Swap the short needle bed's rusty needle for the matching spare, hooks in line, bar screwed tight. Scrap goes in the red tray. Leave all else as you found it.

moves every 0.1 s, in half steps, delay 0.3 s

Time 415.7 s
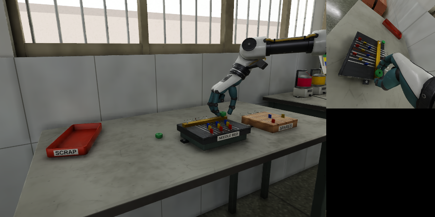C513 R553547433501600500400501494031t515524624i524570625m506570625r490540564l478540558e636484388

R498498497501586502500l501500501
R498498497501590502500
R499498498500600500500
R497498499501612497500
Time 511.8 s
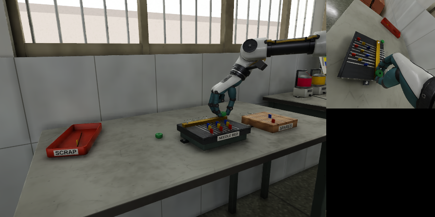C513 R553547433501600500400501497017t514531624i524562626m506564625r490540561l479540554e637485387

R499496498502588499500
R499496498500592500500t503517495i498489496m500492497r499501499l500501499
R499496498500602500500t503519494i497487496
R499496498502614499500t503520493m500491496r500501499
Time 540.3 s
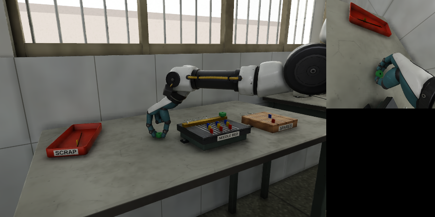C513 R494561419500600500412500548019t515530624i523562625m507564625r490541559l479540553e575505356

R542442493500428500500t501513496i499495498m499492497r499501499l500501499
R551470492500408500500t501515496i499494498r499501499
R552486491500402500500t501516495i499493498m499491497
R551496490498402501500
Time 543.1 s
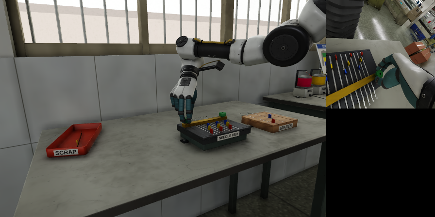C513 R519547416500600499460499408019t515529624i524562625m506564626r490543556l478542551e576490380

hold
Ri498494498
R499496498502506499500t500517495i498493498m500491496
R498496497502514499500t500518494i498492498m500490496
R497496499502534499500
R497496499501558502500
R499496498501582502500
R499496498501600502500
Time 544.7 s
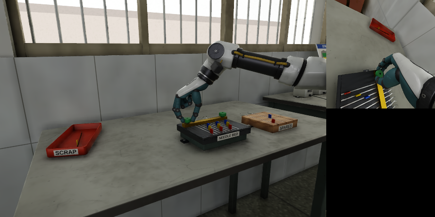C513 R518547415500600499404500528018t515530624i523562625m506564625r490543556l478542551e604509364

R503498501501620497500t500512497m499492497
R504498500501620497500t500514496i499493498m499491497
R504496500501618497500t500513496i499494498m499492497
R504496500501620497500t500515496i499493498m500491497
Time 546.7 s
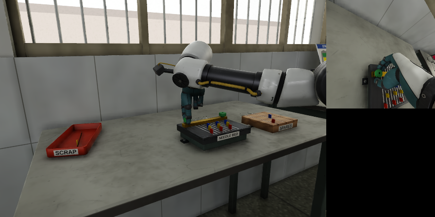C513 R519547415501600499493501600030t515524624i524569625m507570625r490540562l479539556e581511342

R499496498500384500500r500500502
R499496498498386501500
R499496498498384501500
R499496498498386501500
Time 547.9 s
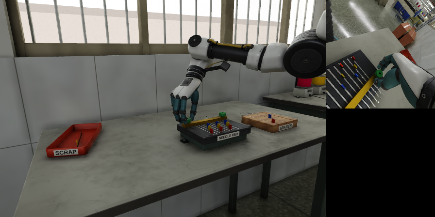C513 R518547416500600501430501429031t515524624i524570625m507570625r490540566l478539559e588497378

R503494496499508498500t500499500i499501500m500495500
R502496499502538499500t500503499i499499500m500499500
R502496499502562499500t501512497i499494499m499497498r500500498l501500499
R501496497500584500500t502518495i499491498m499493497r500500497l501500497
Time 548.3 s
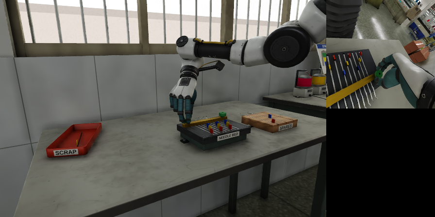C513 R518547415500600500457500410021t515527625i524563625m507564626r490540566l478539559e576491380

R501496497501602502500t503520494i498489497m499491496
R501496497501612502500m500491496r500500497l501501497
R501496497501612502500t503520494i498488496m500490496r500500497
R500496496500614500500l501501498
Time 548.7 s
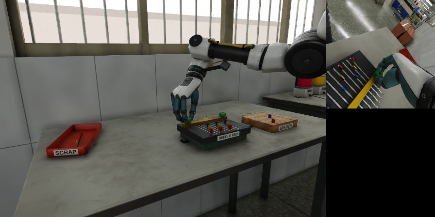C513 R518547416501600500421501439018t514530624i524563626m506564625r490540564l479539557e588498378

R501496497500614500500r500500497l500500498
R499498498500616500500
R499496498500616500500t503519494r500501497l500500498
R501496497502616499500
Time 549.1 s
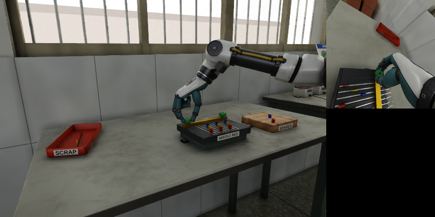C513 R519547416500600500401500512018t514530624i524563626m506564625r490540561l479540555e603507367

R501498497502618499500
R501498497501618497500r499501498l500501499
R501498497501620497500
R501496497501622497500
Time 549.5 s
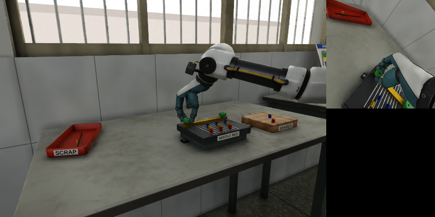C513 R518547416499600499440500580018t515530624i524563626m506564625r490541558l479540552e597513349

R501496497501620497500
R501496497500614500500r500502499l500501499
R502496499500600500500
R503496498500578500500t501512497i499493498m500494498r500501500
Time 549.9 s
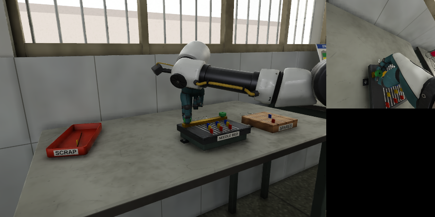C513 R518547416500600500509500600018t515530624i524563626m506563625r490542556l478541552e579510342

R503496496500554500500t500502500i500499500m500499500r500499500l500499501
R503496496500532500500t500499500i500502500m500502500
Rt500497500i500504500m500504500r500499500
Rt500495500i500507500m500506500r500499502l501500501
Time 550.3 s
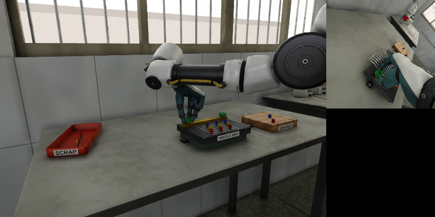C513 R518547416500600500570500571018t515530624i524562626m507563625r490543556l478542551e564501348

Rt500495500i499507500l500500503
Rt500497500i499504500r500499506l501499503
Ri499501500r500499504l501497504
R500496500502492499500i500499500l501498503
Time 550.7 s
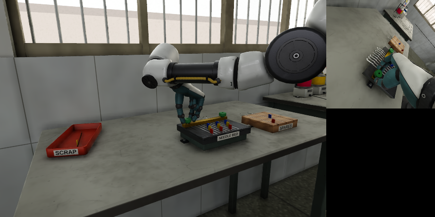C513 R519547415500600500580500560028t515525625i525568626m507569626r490541557l478541552e562499350

R500496500502480499500r500500502l501499503
R499496498500458500500t500501500r500500502
R500496496500436500500r500500502
R501498497500412500500r500500502l500500501
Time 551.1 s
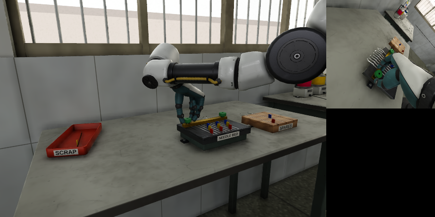C513 R519547416500600500578500563032t515523625i524570626m507570626r490540562l479538557e562499350

R501498497500394500500r500500502l500500501
R501496497500384500500r500500502
R503496496501380502500l500501501
R502496499501378502500
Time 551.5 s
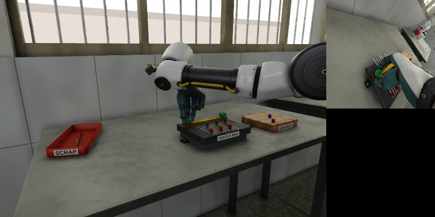C513 R518547416500600500547500588031t515524625i524570626m507570626r490540564l479538558e570506345

R500496500501382502500
R499496498500384500500
R498498497500384500500
R498498497498384501500
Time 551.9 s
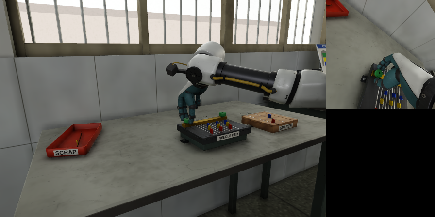C513 R519547416500600500467500595031t515524625i524570626m507570626r490540566l479539559e588513343

R501498497498384501500
R500494500498386501500
R500496500498386501500
R499494498497388499500
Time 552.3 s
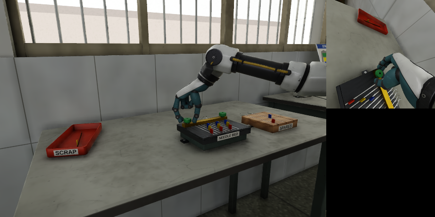C513 R518547416501600501406501533031t515524625i524570626m507570626r490540566l478539560e602511357

R499496498497384499500
R499494498497390499500
R499494498497404499500
R500494496497424499500t500506500i500494500m500494500
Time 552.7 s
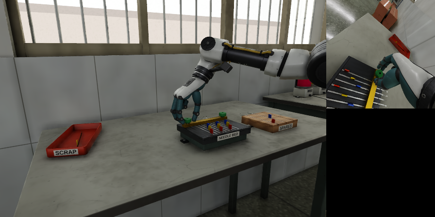C513 R519547416501600501406501465031t515524625i524570626m507570626r490540566l478539560e599503373

R502494495498448501500
R503494496500476500500t500506500i500493500m500494500
R503494496500502500500t500501499i500494499m500494499
R501496497500528500500t501508498i499496499m499497499r500500499
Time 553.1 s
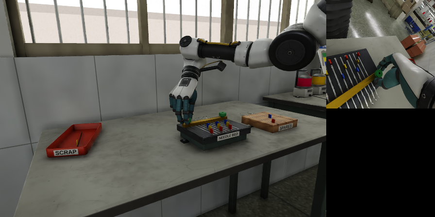C513 R518547416500600500452500412025t515527625i524567626m507567626r490540566l478539560e579493379

R502496499500554500500t502517495i499493497m499495497r500500497l500500497
R502496499500578500500t503523493i498491497m499492496l501500497
R501496497500596500500t502521493r500500497
R500494496500608500500i498489497m500491497r500500497l501501498
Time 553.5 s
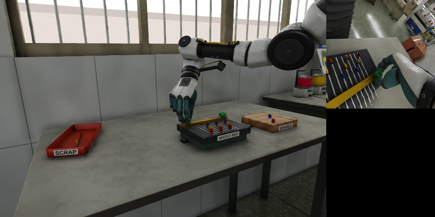C513 R518547416500600500447500415020t515528625i524563626m506563626r490540566l478539559e579493379

R500494496500614500500l501501498
R500496496501616502500i498488496m500491496r500500497l500500498
R500496496501614502500r500500497l500500498
R498496497502614499500
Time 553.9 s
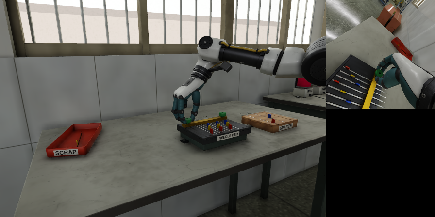C513 R518547416501600500409501458018t515530624i524564626m506563625r490540562l479540556e597502375

R499496498502616499500r500501497l500501498
R499496498502614499500
R499496498502618499500
R499496498501620497500t504520494r499501499l500501499
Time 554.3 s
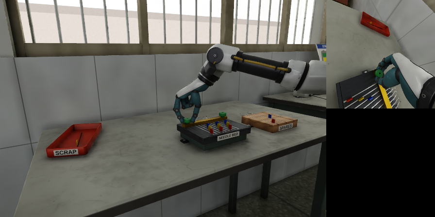C513 R518547416500600499410500545018t514530624i524563625m506563625r490540559l479540553e603511360

R499496498501622497500
R499496498501620497500
R501496497501620497500r500502499l500500499
R501496497501618497500
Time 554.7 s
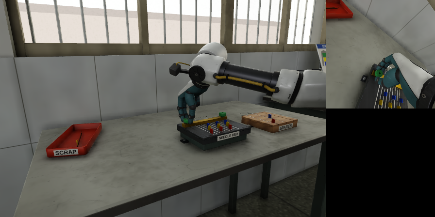C513 R518547416499600499461500592018t514530624i524563625m506563625r490541557l478541552e590513344

R501494497501604497500
R501494497501586497500t502516496i499492498m500494498
R501494497499562498500t501505499i500497500m500498500
R501494497499538498500t500499500i500501500m500501500r500499500
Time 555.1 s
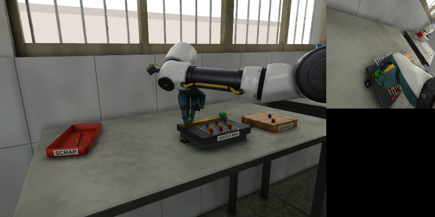C513 R518547416499600500542500591018t515529624i524563625m506563625r490543556l478542551e572507344

R501494497499510498500t501497500i500503500m500503500
R501496497499484498500t501496499i500505499m500505499
R501496497500454500500t501496500i500506500m500506500r500499504l501498502
R500498496500430500500i499504500m500504500l501498505
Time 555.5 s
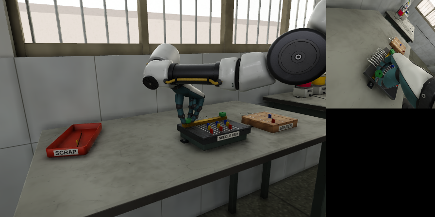C513 R518547416500600501579500562022t514527625i524564626m506564625r490543556l478542551e562500350

R503498496500406500500t500499500r500498507l500499504
R501496497500392500500r500500504l500499506
R502496499500382500500r500500503
R501496497500382500500r500500502
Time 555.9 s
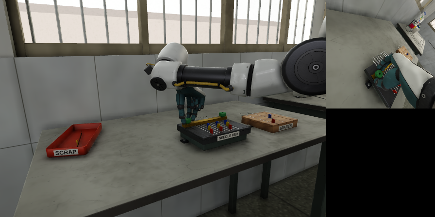C513 R518547416500600500552500585032t515523625i524570625m506570625r490541560l478540554e567504346

R501498497501382502500r500499503
R501496497501380502500r500500502l501500501
R501496497501380502500r500500502
R499496498500384500500
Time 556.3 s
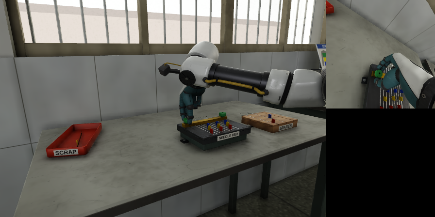C513 R518547416501600499475501597031t515524624i523570625m506570625r490541564l478539559e584512342

R499498498500386500500
R499496498498386501500
R499496498497388499500
R499496498497386499500
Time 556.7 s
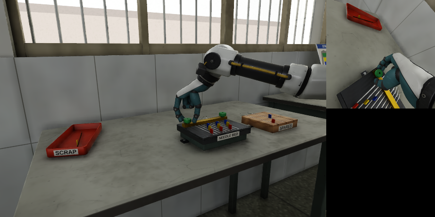C513 R519547416501600501417500556031t515524624i523570625m506570625r490541566l479539560e600512354

R499496498497384499500
R499496498497386499500
R499494498497394499500
R501494497497408499500t500501500i500499500
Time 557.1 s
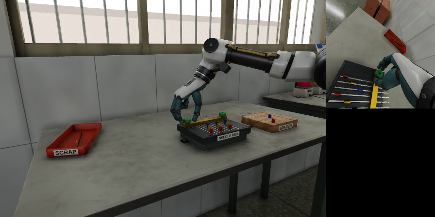C513 R518547416501600501402501480031t515524624i523570625m506570625r490540566l479539560e601505371

R501494497498428501500t500508500i500492500m500492500
R503494496498452501500t501506499i500497499m500498499r500500499l500500499
R503494496500476500500t500504500i500495500m500496500l500501500
Rt500499500i500495500m500496500
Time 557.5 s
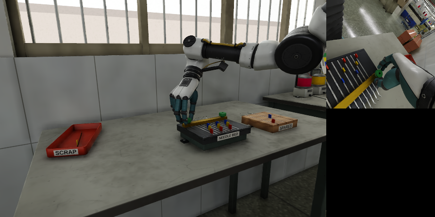C513 R518547416500600501446501416030t515524624i523569625m506570625r490540566l479539560e583495379

R500496496500498500500i500496500m500497501
Rt500503499i500499499m499500500
Rt501512497i500497498m500498498r500500499l500500499
R502496499502502499500t502519495i499494498m500495497r500500497l500500497
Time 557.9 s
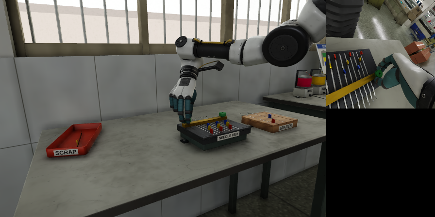C513 R518547416500600500460500408022t515527625i524563626m507564625r490540566l479540559e576491380

R501496497502510499500t502521494i499491498m500492497
R503496496500524500500r500500497l501500497
R503496496500548500500i498490497r500500497l501501498
R501496497500572500500i498491497l501501498
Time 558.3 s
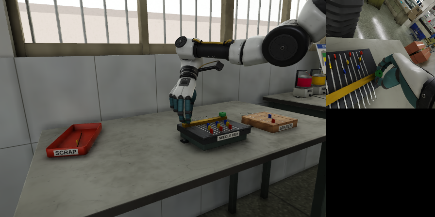C513 R518547416500600500460500408020t515529624i524563625m506564624r490540564l479540558e575490380

R501496497500592500500m499491497r500500497l500500498
R501496497500606500500
R501498497501612502500r500501497l500500498
R501498497501614502500
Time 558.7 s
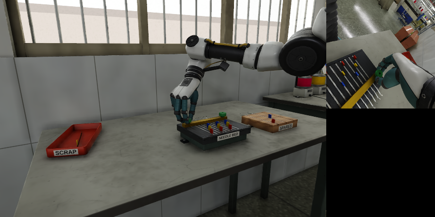C513 R518547416501600500434501425018t514530624i524562625m506564625r490540561l479540555e585496378

R501496497500614500500
R499498498500616500500t504518494r499501499l500501498
R499498498502616499500
R501498497502614499500
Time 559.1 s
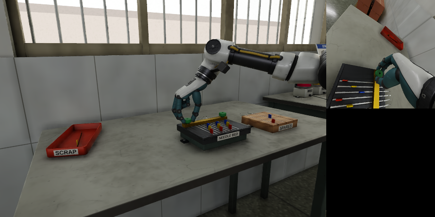C513 R519547416500600500400500500018t514530624i524563625m505564625r490541557l479540553e603506370

R501498497502616499500i498490497r500501499
R499498498501620497500
R499498498501620497500
R500498500501620497500
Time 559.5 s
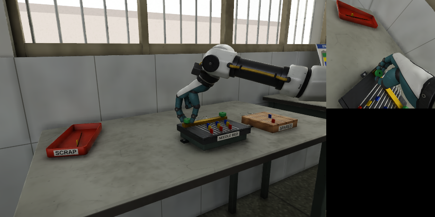C513 R519547416499600500430500571018t515530624i524563625m505563625r490542557l478541551e599513352

R502498499502620499500
R502498499502618499500
R502496499500610500500
R502496499500594500500t501517495i499491497m500494497
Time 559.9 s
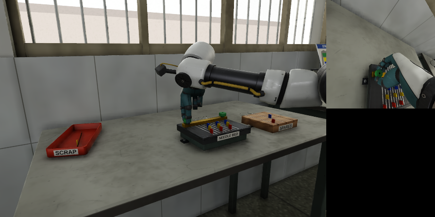C513 R518547416500600500506500600018t516530624i524563625m505563625r490543556l478541551e582511342

R502496499500568500500t500508498i499496499m500497499
R501496497500544500500t501500500i500501500m500501500
R503496496500516500500t501498500i500503500m500502500
R503496496500492500500t501496500i500505500m500504500
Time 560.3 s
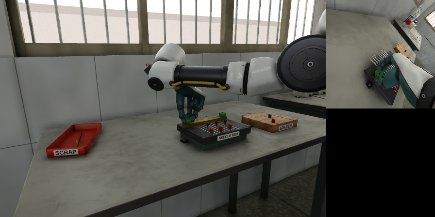C513 R518547416500600500570500572018t515529624i524562625m505563624r490543556l478541551e566503347

R501498497500464500500i500505500m500504500
R499496498500438500500i500503500
R501498497500414500500i500502500r500499502l500499501
R501496497500394500500m500501500r500497503l500498505
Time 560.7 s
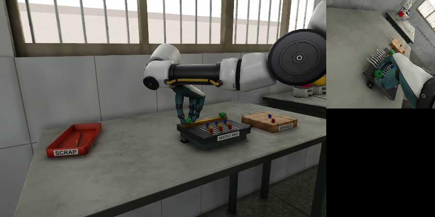C513 R519547416500600500575500566026t516525624i524566625m505566625r490543556l478541551e562500349

R501496497500384500500t499499500i500501500m501501500r500498506l500499504
R502496499500380500500r500499504
R502496499501380502500l501500502
R499496498501380502500r500500502
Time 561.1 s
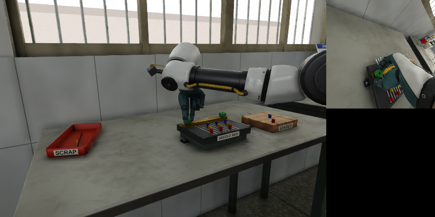C513 R518547416501600500522500598030t516524624i524569625m505569625r490540559l478540554e574508343

R499496498501382502500r500500502
R499496498500384500500r500500502l500500502
R499496498498386501500r500500502
R498496497498386501500r500500502l500500502
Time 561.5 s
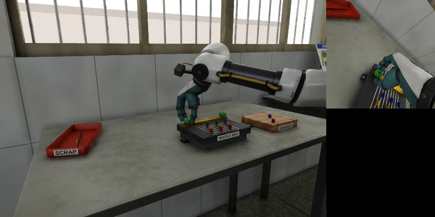C513 R519547416501600500442500582031t515524624i524570625m506569625r490540563l479540556e592513345

R499496498498384501500r500500502
R499496498497386499500
R499494498497384499500l501500501
R499494498496386500500
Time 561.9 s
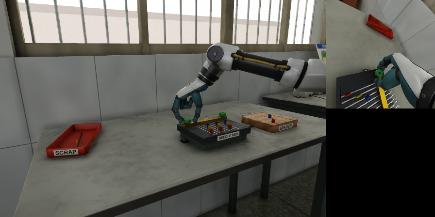C513 R519547416501600501401501516031t515524624i524570625m506569625r490540565l478540558e603510361

R499494498496390500500
R499494498498402501500
R500494496498422501500t500509500i500491500m500491500
R502494495499448498500t500504500i500499500m500499500
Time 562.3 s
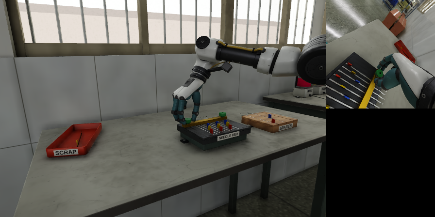C513 R519548416501600501419501441031t515524624i524570625m506569625r490540566l479540559e594501375

R503494496499472498500t500502500i500498500m500499500
R501496497500498500500t500502500i500498500m500499500
R502496499500524500500t501510498i499493499m500494499r500500498l500500499
R502496499502552499500t501518495i499491498m499491497r500500497l500500497
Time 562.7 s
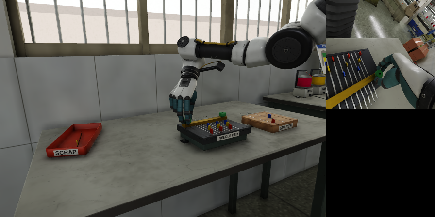C513 R518548416500600500454500411022t515528625i524565625m506565625r490540566l479540559e577492379

R501496497500576500500t502520493i499490497m499491496
R501496497501596502500t502518494m499491496r500500497l501500497
R501496497501608502500t502518494i498489497m500490497r500500497
R500496496501614502500r500500497l500500498
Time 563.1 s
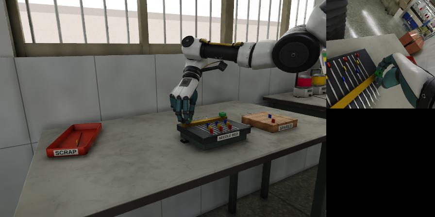C513 R518548416501600500438501422018t515530624i524564625m506564625r490540564l479540557e581494379

R500496496500614500500r500500497l500500498
R501496497500616500500
R499496498500614500500r500501497l500501498
R499496498502614499500
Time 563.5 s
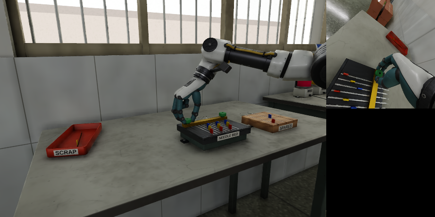C513 R519548416501600500401501485018t515530624i524563626m506563625r490540561l479540555e600504372

R501496497502616499500
R501496497502616499500r500501499l500501498
R500496500502620499500
R502496499501620497500
